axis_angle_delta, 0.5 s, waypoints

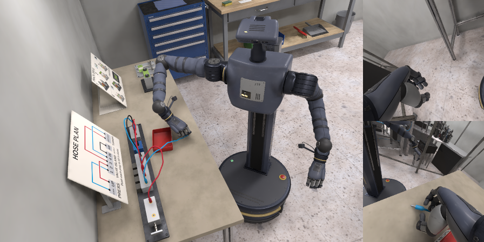R 306 -321 877, -22 4 -97, 20 98 -1, 11, tips 17 29 106, 17 66 108, 7 43 74, -10 40 66, -21 39 59. L 201 363 659, 0 0 -100, -100 -1 0, 15, tips 15 -32 124, 21 -62 125, 4 -62 126, -12 -63 122, -28 -65 109. Base. Camera 1201 335 1936, -61 -45 -66, -49 86 -13

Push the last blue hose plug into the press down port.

right position: 0.3 1.0 -2.4; rotation: -0.06 -0.42 0.90 8.1; gripper: 1.1; thumb: 0.0 0.0 0.0; index: 0.0 0.0 0.0; middle: 0.0 0.0 0.0; ring: 0.0 0.0 -0.1; little: -0.1 0.0 0.0
left position: 0.0 0.0 0.0; gripper: 1.5; thumb: 0.0 0.1 0.1; index: 0.0 0.0 0.0; middle: 0.0 0.0 0.0; ring: 0.0 0.0 0.0; little: 0.0 0.0 0.0
base: 0.0 0.0 0.0
